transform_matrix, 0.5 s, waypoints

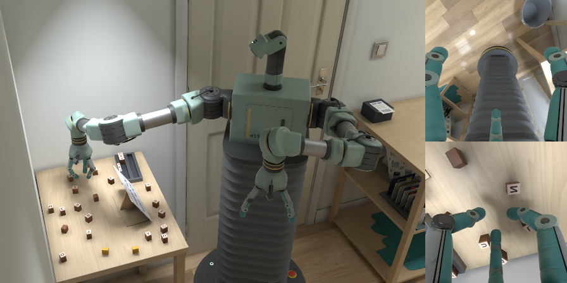R 83 -735 65, 8 3 -100, -36 -93 -6, 37, tips 0 -27 146, 23 13 147, -23 13 147. L 486 21 358, 0 0 -100, 50 -87 0, 142, tips 0 82 147, 71 -41 147, -71 -41 147. Base. Camera 1648 -18 1361, -82 -10 -56, -14 99 4
right matrix: 0.928 -0.364 0.082 0.083 -0.367 -0.930 0.027 -0.735 0.066 -0.055 -0.996 0.065; gripper: 0.037; thumb: 0.000 -0.027 0.146; index: 0.023 0.013 0.147; middle: -0.023 0.013 0.147
left matrix: 0.866 0.500 -0.003 0.486 0.500 -0.866 -0.001 0.021 -0.004 -0.001 -1.000 0.358; gripper: 0.142; thumb: 0.000 0.082 0.147; index: 0.071 -0.041 0.147; middle: -0.071 -0.041 0.147
base: 0.000 0.000 0.000

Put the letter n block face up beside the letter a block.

right matrix: 0.970 -0.214 0.115 0.121 -0.219 -0.975 0.038 -0.759 0.104 -0.062 -0.993 0.054; index: 0.023 0.013 0.146
left matrix: 0.866 0.500 -0.004 0.487 0.500 -0.866 -0.002 0.021 -0.004 0.000 -1.000 0.358
